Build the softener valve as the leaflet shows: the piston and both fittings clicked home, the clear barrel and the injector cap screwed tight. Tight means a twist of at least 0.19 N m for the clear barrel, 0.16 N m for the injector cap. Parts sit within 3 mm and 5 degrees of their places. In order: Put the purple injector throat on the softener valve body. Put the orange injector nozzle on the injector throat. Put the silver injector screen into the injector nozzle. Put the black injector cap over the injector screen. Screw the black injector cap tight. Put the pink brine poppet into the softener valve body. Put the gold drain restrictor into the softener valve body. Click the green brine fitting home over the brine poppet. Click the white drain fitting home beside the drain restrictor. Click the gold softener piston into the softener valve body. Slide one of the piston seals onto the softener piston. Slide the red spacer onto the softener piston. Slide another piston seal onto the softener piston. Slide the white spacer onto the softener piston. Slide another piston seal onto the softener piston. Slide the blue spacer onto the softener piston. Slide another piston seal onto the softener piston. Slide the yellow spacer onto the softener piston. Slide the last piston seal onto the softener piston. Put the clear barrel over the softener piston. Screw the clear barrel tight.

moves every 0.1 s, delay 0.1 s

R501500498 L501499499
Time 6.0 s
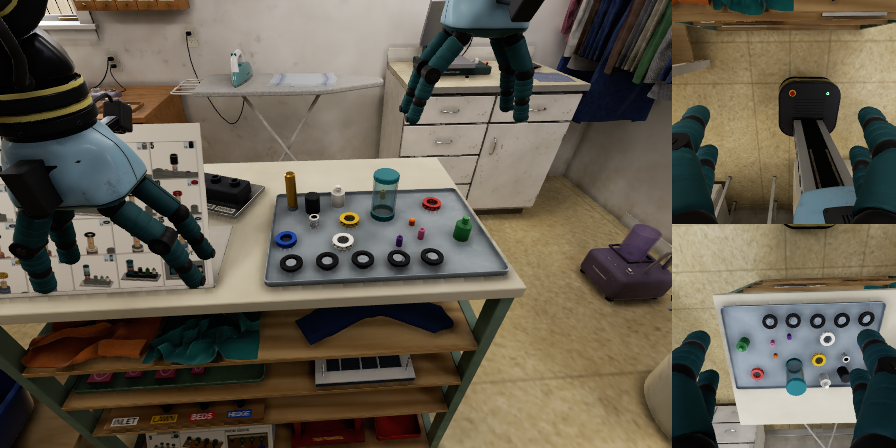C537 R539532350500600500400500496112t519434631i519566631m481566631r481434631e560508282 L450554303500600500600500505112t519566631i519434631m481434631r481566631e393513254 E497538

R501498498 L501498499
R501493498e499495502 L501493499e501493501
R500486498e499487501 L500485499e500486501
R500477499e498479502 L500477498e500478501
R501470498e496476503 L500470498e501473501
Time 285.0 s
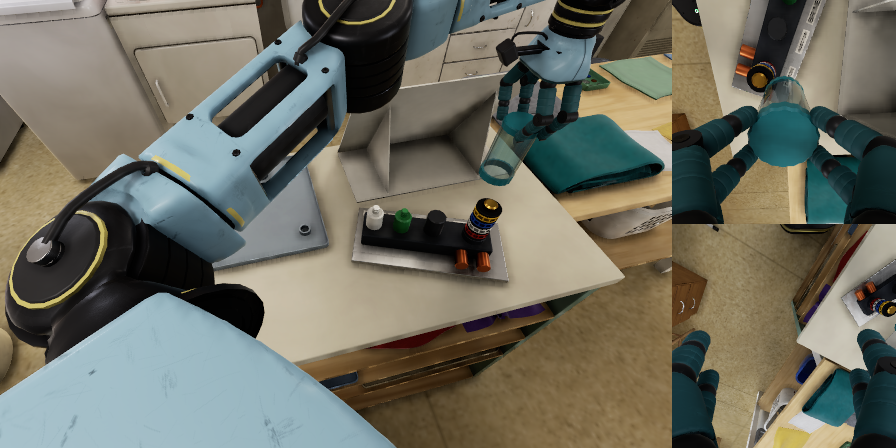C552 R618526281500600500431500572112t519434631i519566631m481566631r481434631e581502221 L572575356500600500481500598039t519527630i519472631m481471631r481529631e500532328 E546552

L492509471t499481494i501533486m501535485r501466486
L494512478
L497515486
L498519493
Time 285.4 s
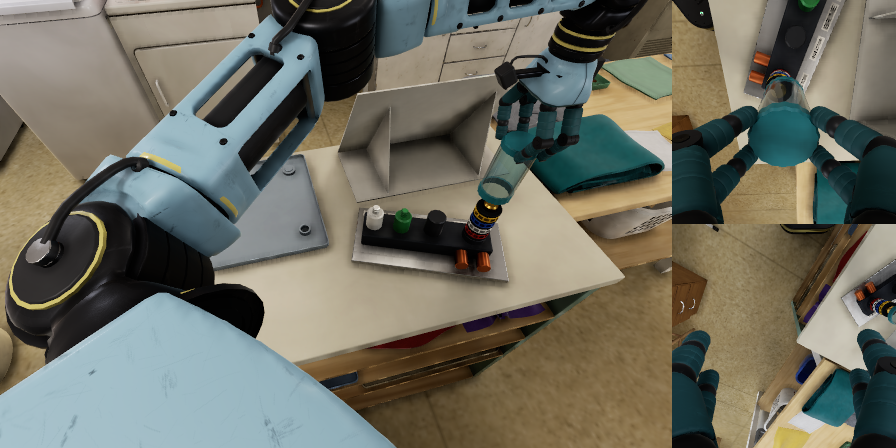C552 R618526281500600500431500572112t519434631i519566631m481566631r481434631e581503221 L570579348500600500481500598039t519527630i519472631m481471631r481529631e496533331 E546552

L499520497499500500500
L499523498
L498526498
L498532499
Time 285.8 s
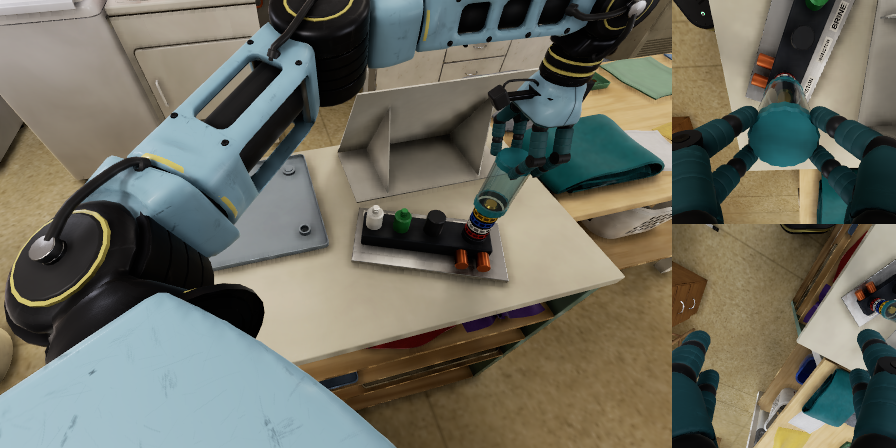C552 R618526281500600500431500572112t519434631i519566631m481566631r481434631e581503221 L570586347500600499481501598039t519527630i519472631m481471631r481529631e495536332 E546552

L498537499
L499538499e502513501
L499535499e502514501
L499527499e503511500
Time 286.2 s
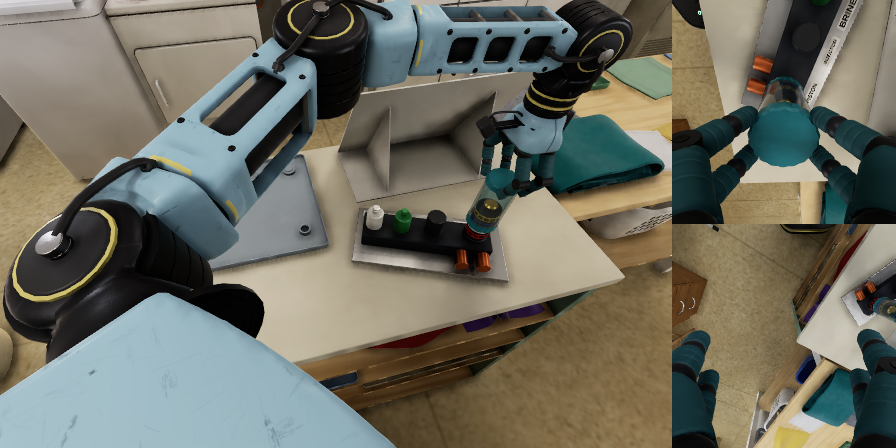C552 R618526281500600500431500572112t519434631i519566631m481566631r481434631e581503221 L570599347499600499481501598039t519527630i519472631m481471631r481529631e495541333 E546552

L498520498
L498512499
hold
L499501499
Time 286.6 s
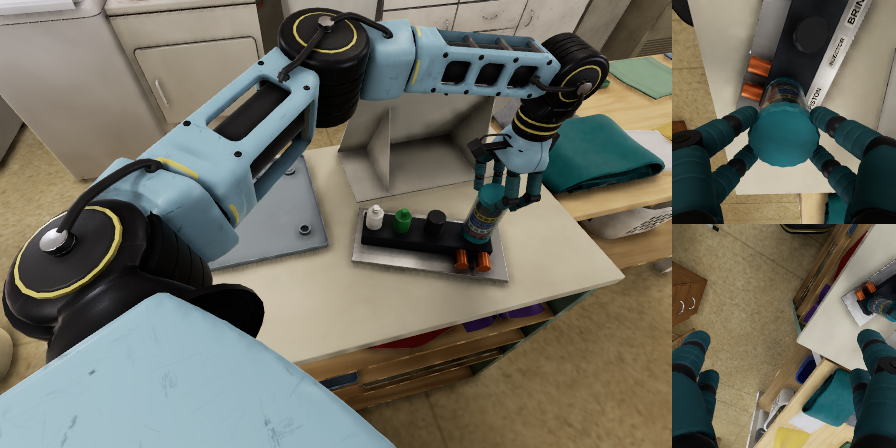C552 R618526281500600500431500572112t519434631i519566631m481566631r481434631e581503221 L570605347500600499481501598039t519527630i519472631m481471631r481529631e495543334 E546552

hold
hold
L499501499500523500500
L499501499500546500500
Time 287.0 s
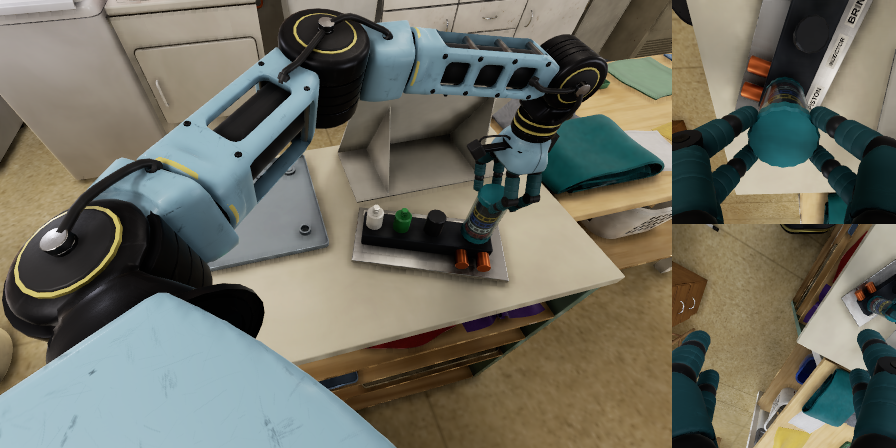C552 R618526281500600500431500572112t519434631i519566631m481566631r481434631e581503221 L570605347500600499482501598039t519527630i519472631m481471631r481529631e495543334 E546552

L499501499500563500500t499481495i501533487m501534486r501466486
L499501499500569501500i501533487m501534486r501466486
L499501499500571501500i501533487m501535486r501466486
L499501498500572501500i501533486m501535485r501466485
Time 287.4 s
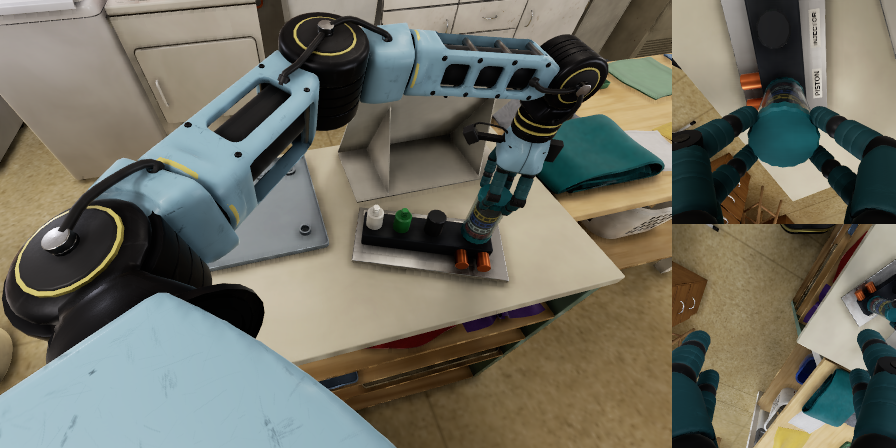C552 R618526281500600500431500572112t519434631i519566631m481566631r481434631e581503221 L570605347499600499548501588039t519528630i519472631m481471631r481529631e495544334 E546552

L499501498500572500500i501533486m501535485r501466485
L499501498500572500500i501533486m501534485r501465485
L499501498500572500500i501533486m501534485r501465486
L499501498500572501500i501532486m501534485r501465486
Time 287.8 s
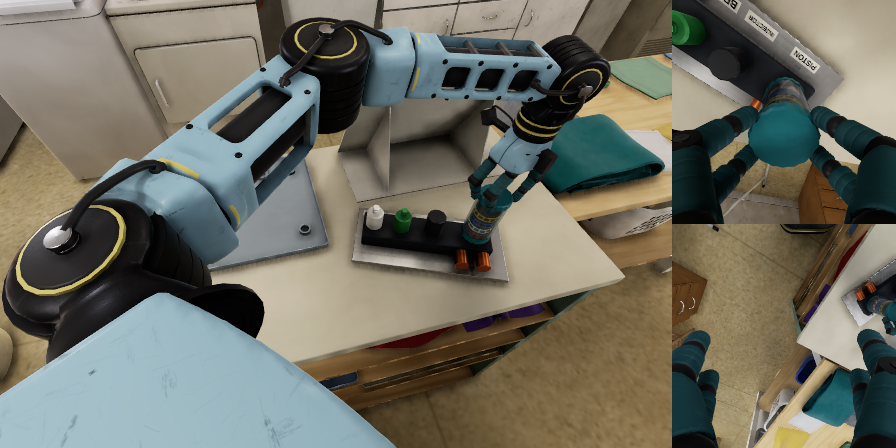C552 R618526281500600500431500572112t519434631i519566631m481566631r481434631e581503221 L570605347499600500597501525039t519528630i519472631m481471631r481529630e495545334 E546552

L499501498500572501500i501532487m501534486r501465486
L498501497500572501500i501532487m501534486r501465486
L498501497500572500500i501532487m501534486r501465486
L498501497500572500500i501532487m501534486r501465486e500500500
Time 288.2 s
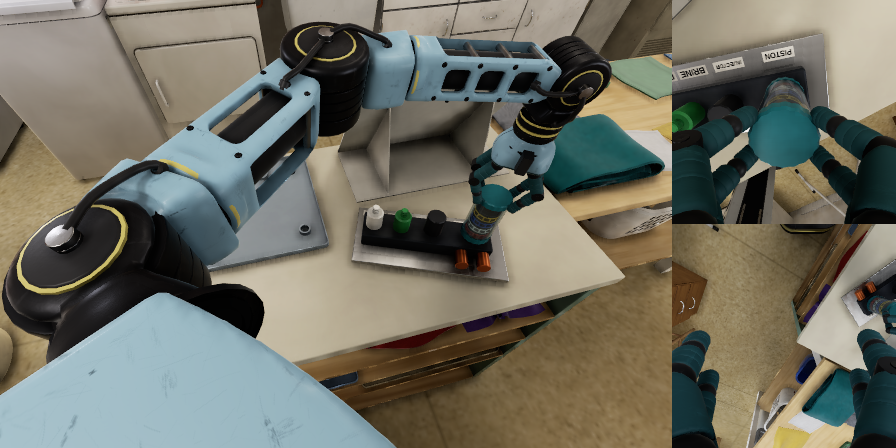C552 R618526281500600500431500572112t519434631i519566631m481566631r481434631e581503221 L571605347499600501585501447039t519528630i519472631m481471631r481529630e495546334 E546552

L498501498500572500500i501533487m501534486r501465486
L497501498500572500500i501533487m501534486r501466486
L497501498500572500500i501533487m501534486r501465486
L497501498501572500500i501533486m501534485r501465486
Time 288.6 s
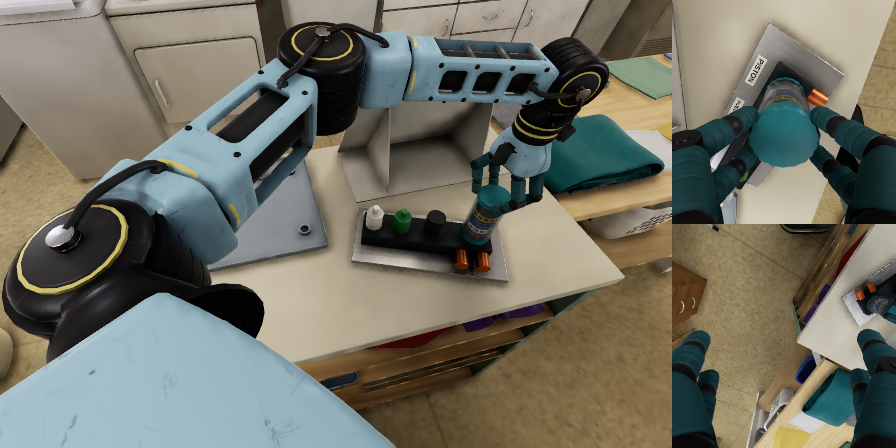C552 R618526281500600500431500572112t519434631i519566631m481566631r481434631e581502220 L570606347500600501519501402039t519528630i519472631m481471631r481529630e494546335 E546552

L497501498501572500500i501533486m501534485r501466486
L497501498501572500500i501533486m501534485r501466486
L497501499500572501500i501533486m501534485r501466486
L497501499500568501500i501533486m501534485r501466486
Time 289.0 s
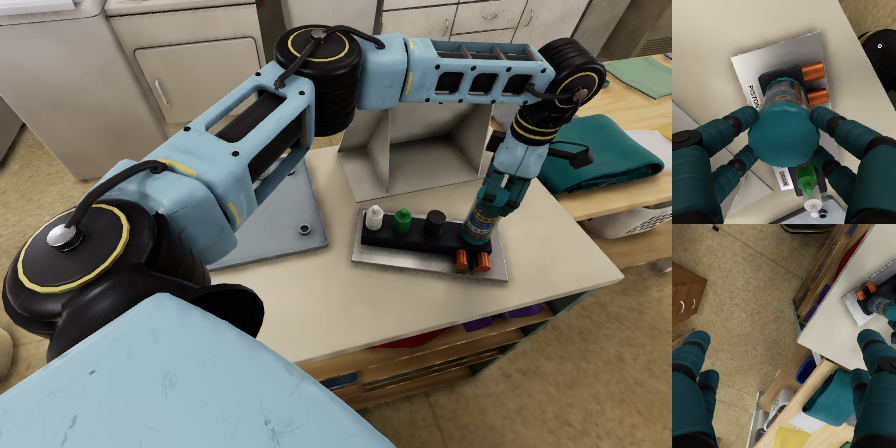C552 R618526280500600500431500572112t519434631i519566631m481566631r481434631e581502220 L570606346501600501441501419039t519528630i519472631m481471631r481529630e493547335 E546552

L497501499500549500500i501533486m501534485r501466486
L497501499500527500500i501533486m501534485r501466486
Li502533486m501534485r501466486
Li502533486m501535485r501466486
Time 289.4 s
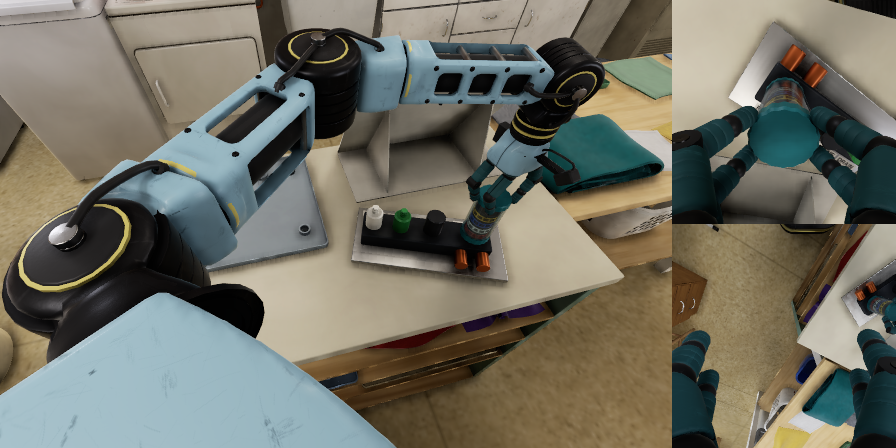C552 R618526281500600500431500572112t519434631i519566631m481566631r481434631e581502221 L570606347501600500409501459039t519527630i519472631m481471631r481529630e493547335 E546552

Li502533486m502535485r502466486
Li502533486m502534485r502466486
Lt500490498i501518495m501519495r501482495
Lt500501500i500501500m500501500r500501500
Lt500502500i500498500m500498500r500502500
Lt500504500i500497500m500496500r500504500
Lt500507500i500495500m500495500r500506500
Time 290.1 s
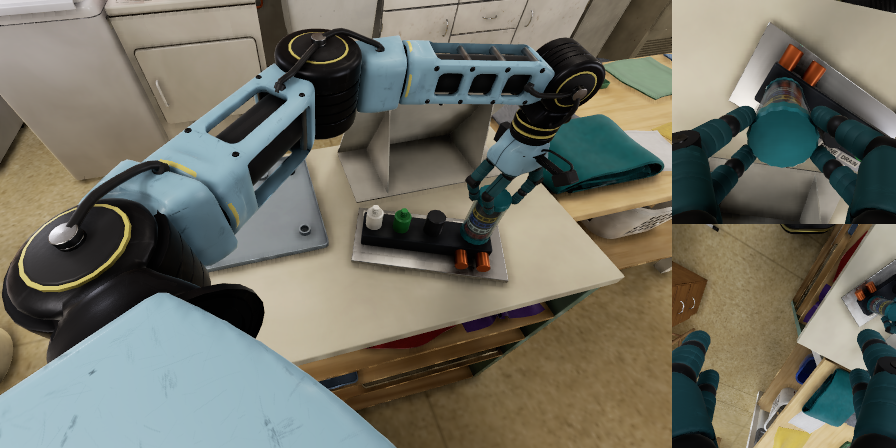C552 R618526281500600500431500572112t519434631i519566631m481566631r481434631e581502221 L570606347501600500408501460044t519529630i519469631m481468631r481531630e493547335 E546552

Li500495500m500495500
Li500495500r500503500
Lt499502501i500497500m500499500r500501501
L500499499500488500500i500499500
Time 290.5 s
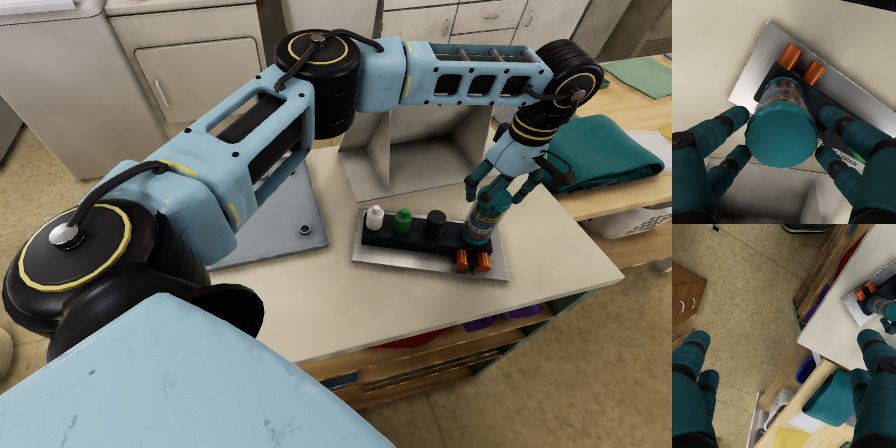C552 R618526281500600500431500572112t519434631i519566631m481566631r481434631e581503221 L570606346501600500408501460055t519535630i519464631m481463631r481536630e493547335 E546552

L500498499500465501500
L500497499500443501500i500501500
L499498499500431501500
L499498499500427500500e503495498
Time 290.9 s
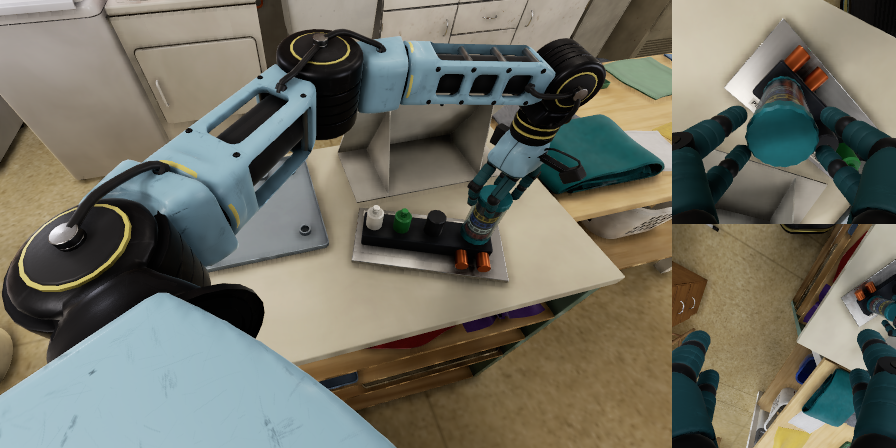C552 R618526281500600500431500572112t519434631i519566631m481566631r481434631e581503221 L570606347500600500432500427056t518536631i519464631m481463631r481536631e494547334 E546552

L499499499500425500500
L499499499500425500500
L499499499500425500500
L499499499501425500500
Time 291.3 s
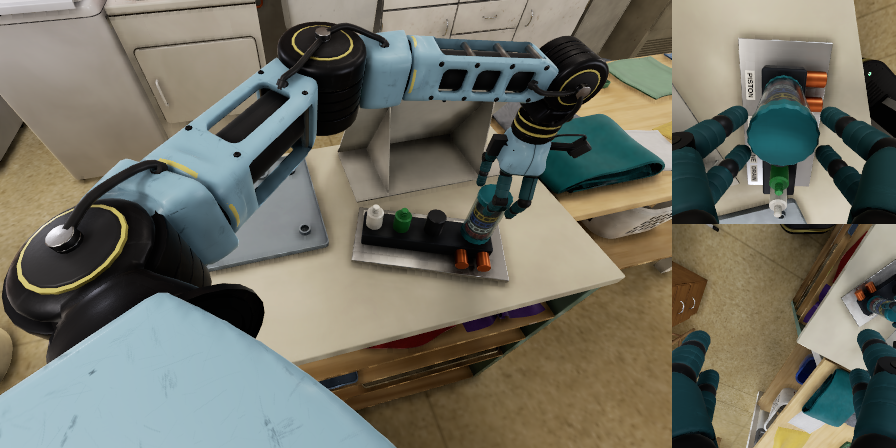C552 R618526281500600500431500572112t519434631i519566631m481566631r481434631e581503221 L570605347500600500510500401056t518536631i519464631m481464631r481536631e495545334 E546552

L499499499501425500500
L499500499500425500500
L499500499500425500500
L499500499500425500500
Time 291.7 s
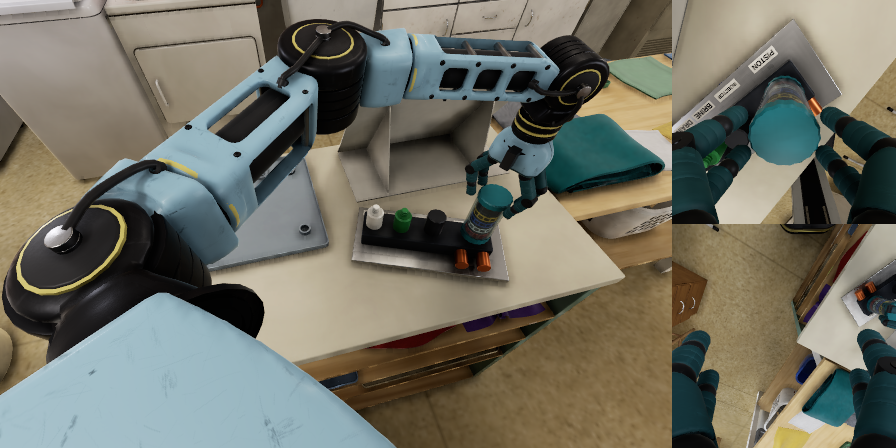C552 R618526281500600500431500572112t519434631i519566631m481566631r481434631e581503221 L570605347500600500582500443056t518536631i519464631m481464631r481536631e494545334 E546552

L499499499500425500500
L499499499500425500500
L499499499500425500500
L499499499500425500500
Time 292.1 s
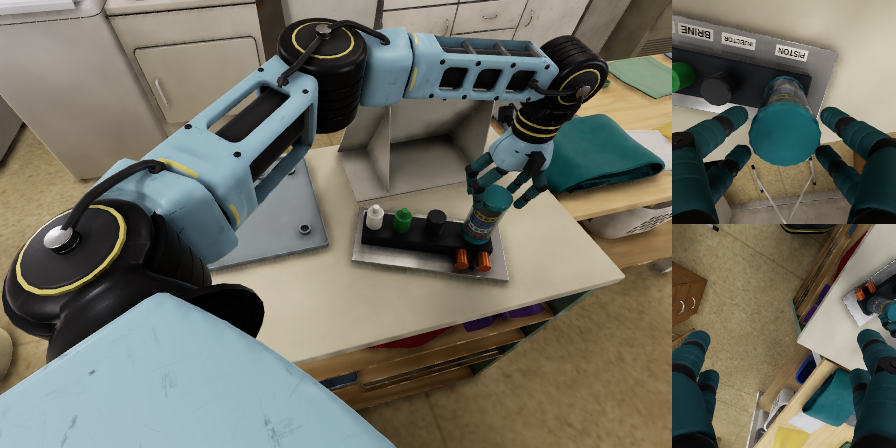C552 R618526281500600500431500572112t519434631i519566631m481566631r481434631e581503221 L570605347500600500597500525056t518536631i519464631m481464631r481536631e494545334 E546552

L499499498500425500500e503494498
L499499499500425500500
L499499499500425500500
L499499499500425500500
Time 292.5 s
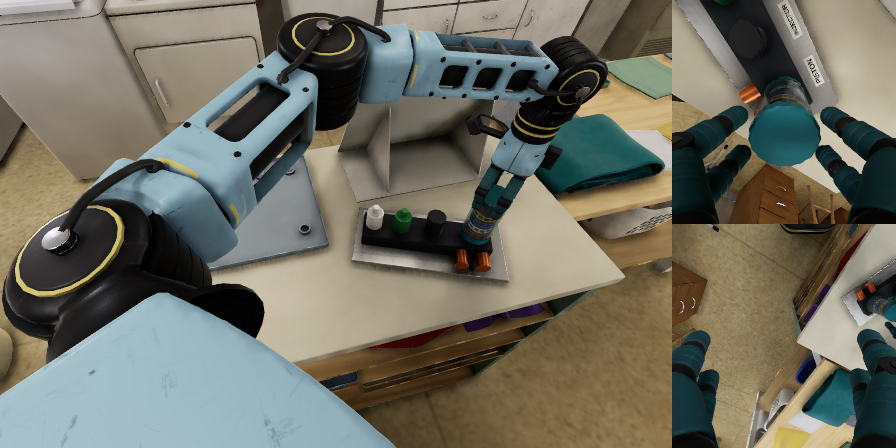C552 R618526281500600500431500572112t519434631i519566631m481566631r481434631e581503221 L570605347500600500544500590056t518536631i519464631m481464631r481536631e494543334 E546552

L499500499500425500500
L499500499500425500500
L499500499500425500500
L498499499500425500500
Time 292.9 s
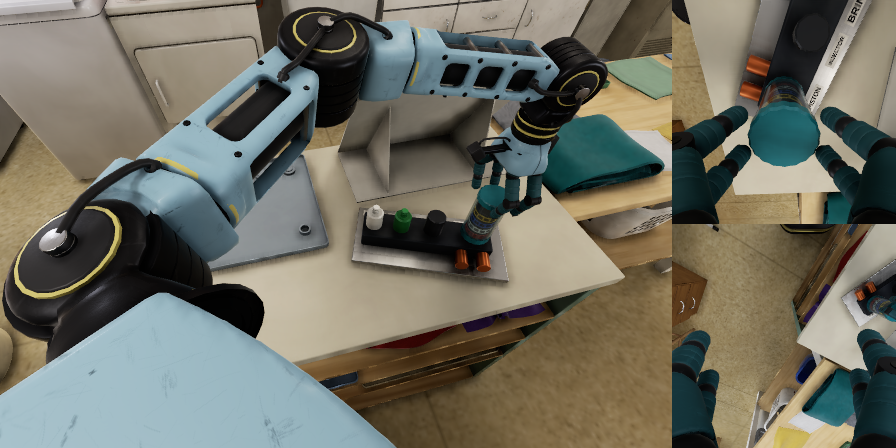C552 R618526281500600500431500572112t519434631i519566631m481566631r481434631e581503221 L570606347500600500461500592056t518536631i519464631m481464631r481536631e495542334 E546552

L498499499500425500500
L499499499500438500500t500488500i500512500m500512500r500488500
L499499499499461500500t500496500i500506500m500506500r500494500
Lt500489498i500518497m500518497r500482497
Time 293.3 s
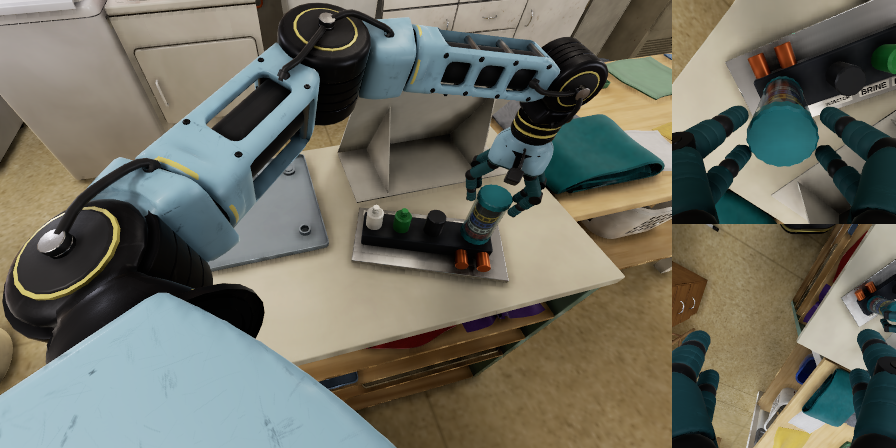C552 R618526281500600500431500572112t519434631i519566631m481566631r481434631e581503221 L570605347500600501407500537047t518531632i519468631m481468631r481532631e495541334 E546552

Lt500495499i500506499m500506499r500494499
Lt500486496i500519495m500519495r500480494
Lt500478493i500531489m500531489r500468488
L499500499501513500500t500475492i500536486m500536486r500463485
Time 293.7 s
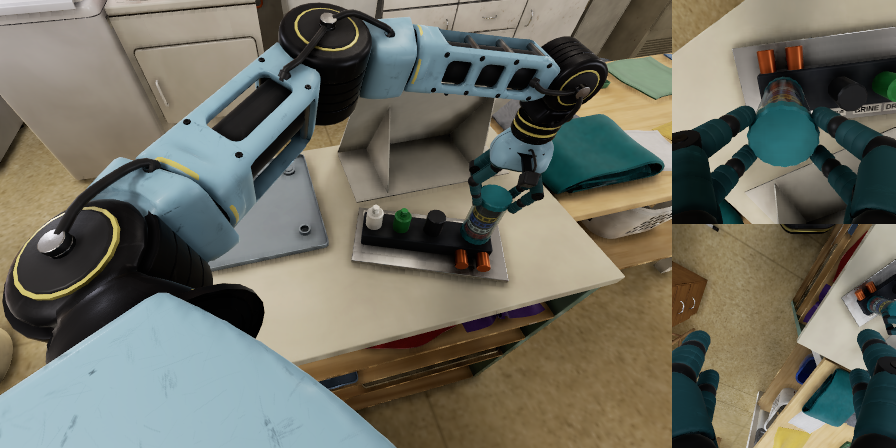C552 R618526281500600500431500572112t519434631i519566631m481566631r481434631e581503221 L570606347500600500404500528042t518528631i519470631m481470631r481529631e495542334 E546552

L499500499501536500500t500477492r500465485
L499500499500557500500
L499500499500569500500
L499500498500574500500
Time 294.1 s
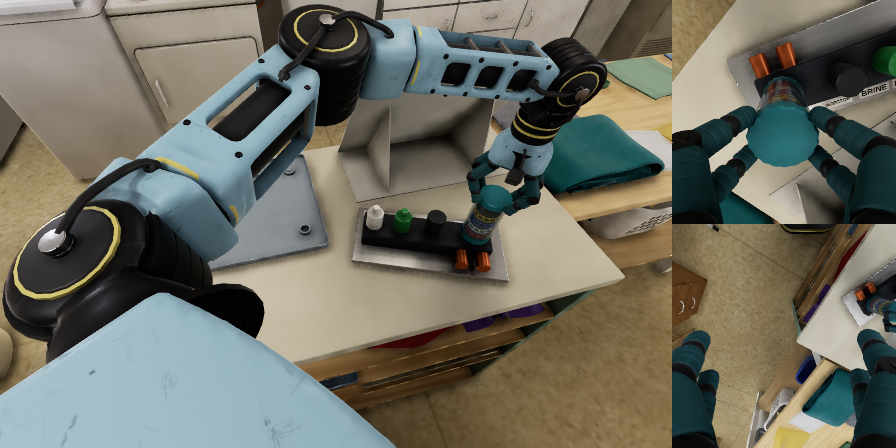C552 R618526281500600500431500572112t519434631i519566631m481566631r481434631e581503221 L570606347500600500424500565040t519527630i519471631m481471631r481528631e495543334 E546552

L499500498501575500500
L499500498501575500500
L499500498501575500500
L498500498501576500500
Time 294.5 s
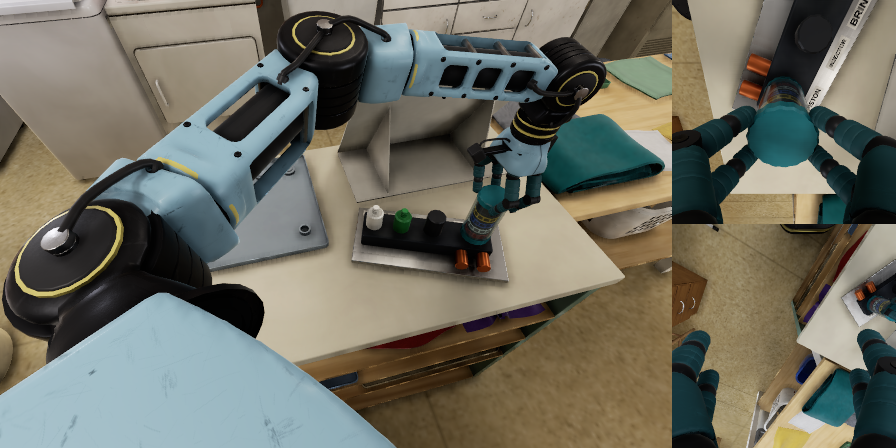C552 R618526281500600500431500572112t519434631i519566631m481566631r481434631e581502220 L570606347500600500499500600040t519527630i519471631m481471631r481528631e494544334 E546552

L498500498500576500500e503502499
L498500498500576500500
L498500498501575500500
L498500498501575500500
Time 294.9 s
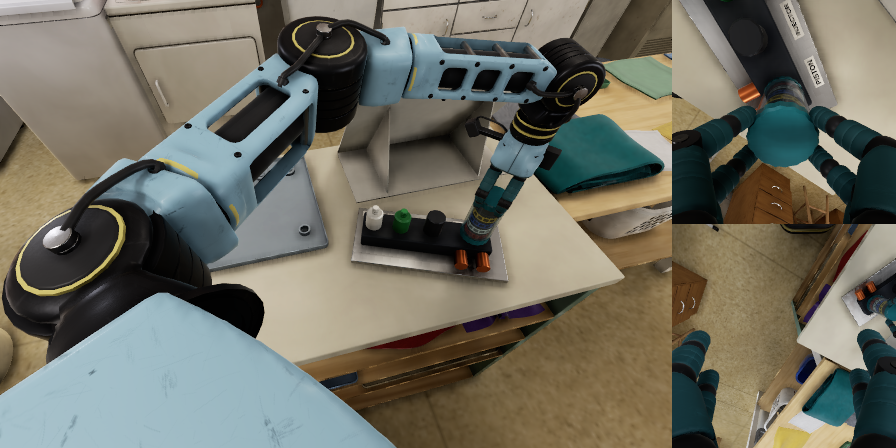C552 R618527281500600500431500572112t519434631i519566631m481566631r481434631e581502220 L570606347500600499575500566040t519527630i519471631m481471631r481528631e494545334 E546552

L498500498501575500500
L498500498500576500500
L498500498500576500500
L497500498500576500500
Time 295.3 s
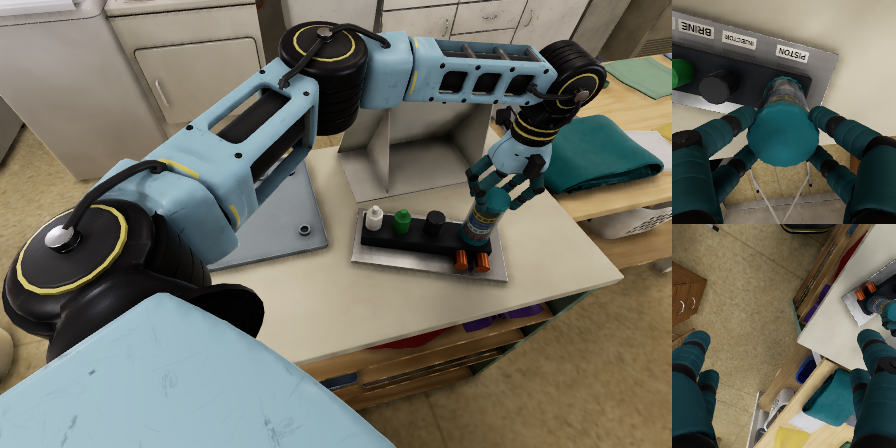C552 R618527280500600500431500572112t519434631i519566631m481566631r481434631e581502220 L570607347499600500599501485040t519527630i519471631m481471631r481528631e494546334 E546552

L497500499500575499500
L497500499500575499500
L497500499500575500500t499478493i501536485m501535486r501466486
L497500499500575500500
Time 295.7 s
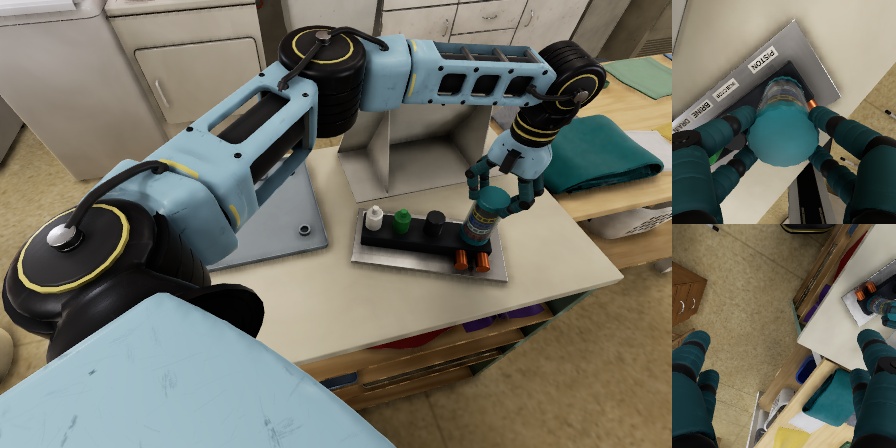C552 R618527280500600500431500572112t519434631i519566631m481566631r481434631e581502220 L570607347500600500553500415040t519527630i519471631m481471631r481528631e494547334 E546552

L498500499500576500500
L498500499500576500500
L498500499500576500500
L498500500500575500500
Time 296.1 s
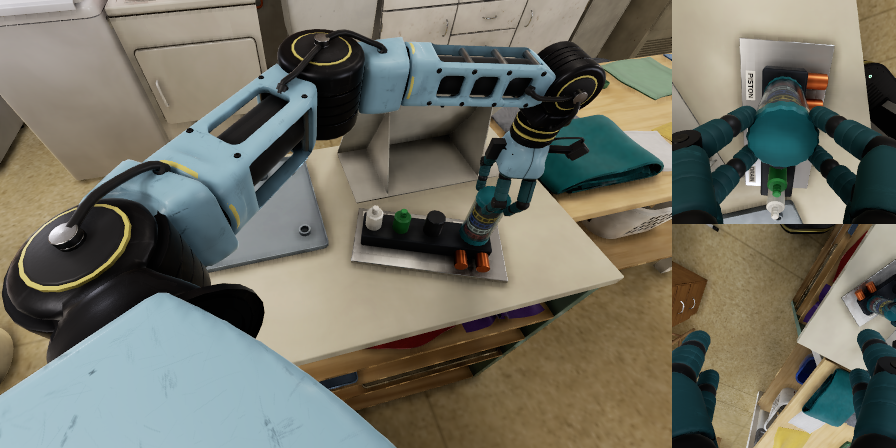C552 R618527281500600500431500572112t519434631i519566631m481566631r481434631e581502220 L570607346500600501470501405040t519527630i519471631m481471631r481528631e494548335 E546552

L498500500500575500500
L498500499500562500500
L498500499500540501500
hold
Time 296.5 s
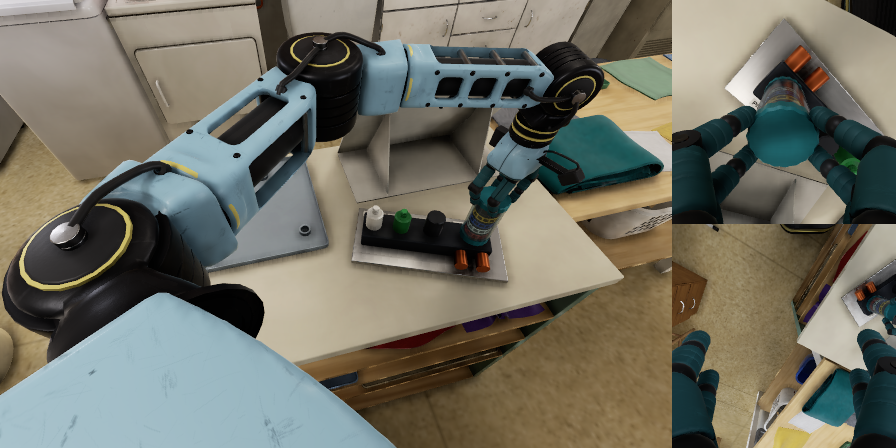C552 R618527281500600500431500572112t519434631i519566631m481566631r481434631e581502220 L570607347500600500411501455040t519527630i519471631m481471631r481528631e494548335 E546552

L499500499
hold
hold
Lt499483496i501528491m501527491r501473491
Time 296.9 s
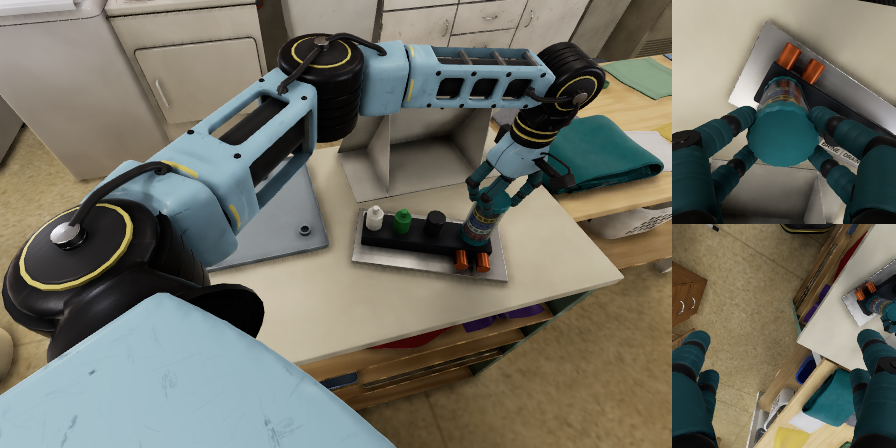C552 R618527281500600500431500572112t519434631i519566631m481566631r481434631e581502220 L570607347500600500407500463041t519528631i519470631m481470631r481529631e494548335 E546552

Lt500494499i500510498m500510498r500491498
Lt500501500i500499500m500499500r500501500
Lt500503500i500497500m500497500r500503500
Lt500505500i500495500m500495500r500504500
Lt500507500i500494500m500494500r500506500
Li500494500m500494500r500506500
Li500498500m500498500r500504500
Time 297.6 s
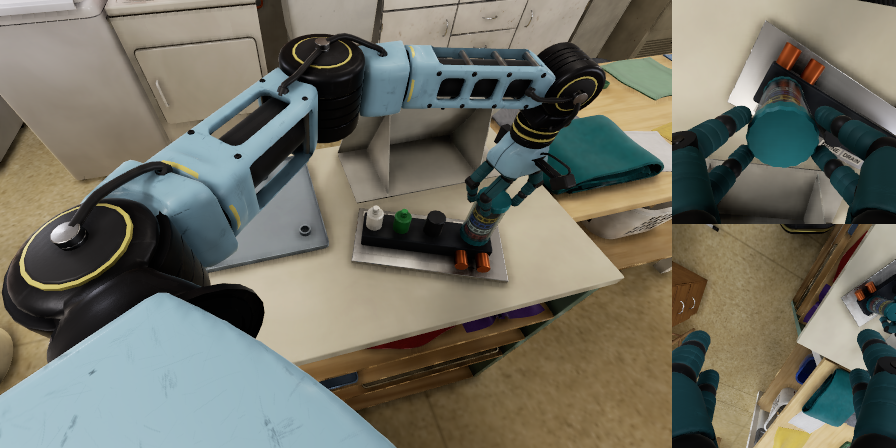C552 R618527281500600500431500572112t519434631i519566631m481566631r481434631e581502220 L570607347500600500407500463053t519534631i519465631m481465631r481534631e494548334 E546552

L499499499500496499500r500501500
L499498499500476499500e502497499
L499498499500453500500
L499498499500435500500
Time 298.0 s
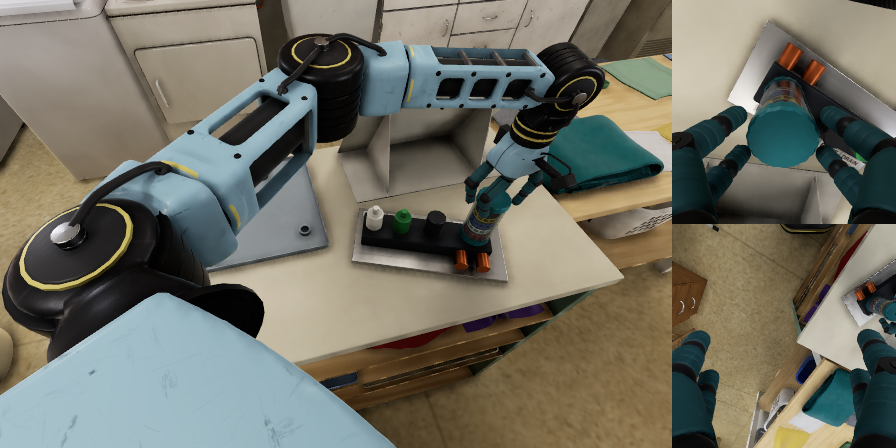C552 R618526281500600500431500572112t519434631i519566631m481566631r481434631e581503221 L570607347500600500413500451056t519536630i519463631m481463631r481536631e494547334 E546552

L499499499500427500500
L499499499500425500500
L498499499500425500500
L498499499500425500500
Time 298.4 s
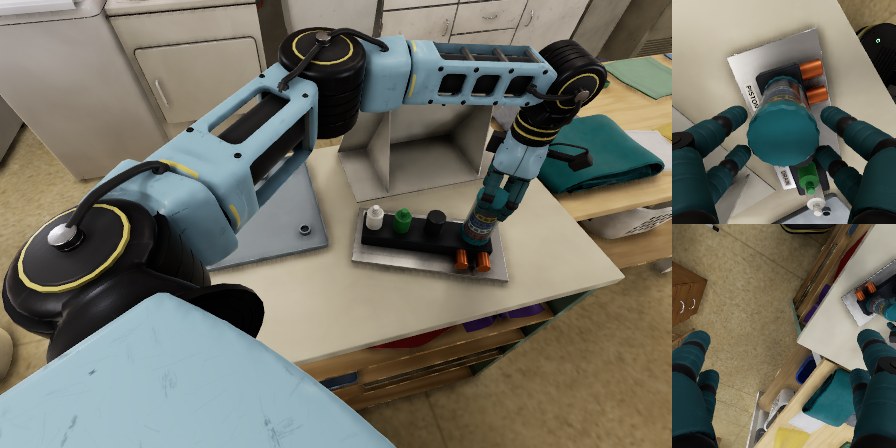C552 R618526281500600500431500572112t519434631i519566631m481566631r481434631e581503221 L570606347500600500476500403056t519536630i519464631m481463631r481536631e495547334 E546552

L499499499500425500500
L499500499500424500500e502495498
L499500499501424500500
L499499499501425500500
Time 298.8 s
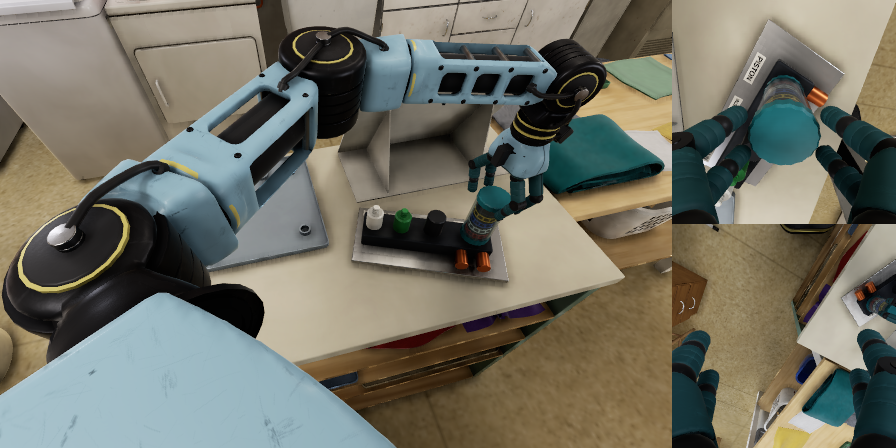C552 R618526281500600500431500572112t519434631i519566631m481566631r481434631e581503221 L570606347500600499558500419056t519536630i519464631m481463631r481536631e495546334 E546552

L499499499501425500500
L499499499500425500500
L499499499500424500500
L499499499500424500500
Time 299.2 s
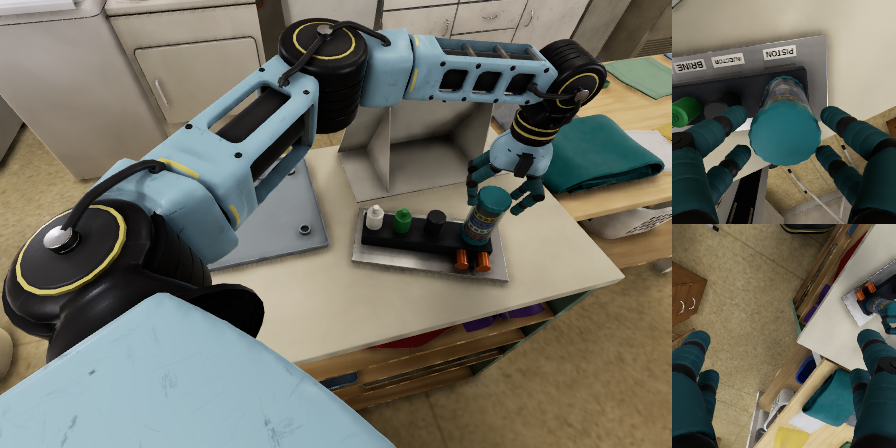C552 R618526281500600500431500572112t519434631i519566631m481566631r481434631e581503221 L570606347500600500600500492056t519536630i519464631m481463631r481536631e495545334 E546552

L499499499500425500500
L499500498500425500500
L499500499500425500500
L499499499500424500500
